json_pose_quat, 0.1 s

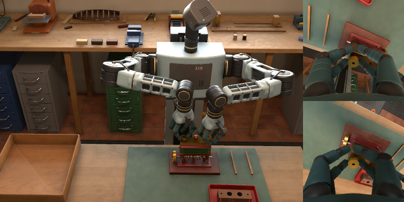R 395 -45 1038, 0 -1 -100, -38 93 -1, 5, tips 19 -14 128, 19 8 126, -19 18 131, -19 -18 131. L 430 73 1038, -1 0 -100, 38 -93 0, 3, tips 19 13 127, 19 -6 124, -19 -18 131, -19 18 131. Base. Camera 1526 -147 2026, -81 -2 -59, -2 100 0
{"right": {"position": [0.395, -0.045, 1.038], "rotation": [0.001, 0.192, -0.981, 0.004], "gripper": 0.005, "thumb": [0.019, -0.014, 0.128], "index": [0.019, 0.008, 0.126], "middle": [-0.019, 0.018, 0.131], "ring": [-0.019, -0.018, 0.131]}, "left": {"position": [0.430, 0.073, 1.038], "rotation": [0.001, 0.981, 0.194, -0.005], "gripper": 0.003, "thumb": [0.019, 0.013, 0.127], "index": [0.019, -0.006, 0.124], "middle": [-0.019, -0.018, 0.131], "ring": [-0.019, 0.018, 0.131]}, "base": [0.000, 0.000, 0.000]}

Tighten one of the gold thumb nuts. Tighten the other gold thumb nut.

{"right": {"position": [0.400, -0.053, 1.038], "rotation": [0.000, 0.420, -0.907, 0.004], "gripper": 0.041, "thumb": [0.019, -0.029, 0.132], "index": [0.019, 0.029, 0.131], "middle": [-0.019, 0.024, 0.131], "ring": [-0.019, -0.025, 0.131]}, "left": {"position": [0.424, 0.080, 1.038], "rotation": [0.003, 0.907, 0.422, 0.000], "gripper": 0.041, "thumb": [0.019, 0.029, 0.131], "index": [0.019, -0.029, 0.131], "middle": [-0.019, -0.025, 0.132], "ring": [-0.019, 0.025, 0.131]}}
